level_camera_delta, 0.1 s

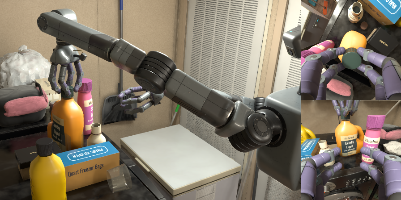R -94 536 1312, -92 26 -31, -32 0 95, 48, tips 22 -34 176, 22 34 176, -22 34 176, -22 -34 176. L -311 442 1215, 0 100 -1, -44 -1 -90, 27, tips 23 24 176, 22 -22 175, -22 -21 175, -22 24 175. Camera 2014, 1 37 93, 100 -3 0

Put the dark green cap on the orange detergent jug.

R499501502500500500501t500500500i500500500m500500500r500500500 L500502504500501500508t500505500i500494500m500493500r500505500
